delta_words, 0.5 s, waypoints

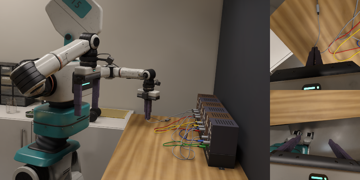R -167 308 1226, 0 100 0, -34 0 -94, 128. L 106 501 1877, 4 100 6, 82 0 -57, 3. Base. Camera 552, 1 18 98, 100 -6 0

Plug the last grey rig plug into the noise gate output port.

R right 0 L right 2 up 8 away 2 open 19 B500500500
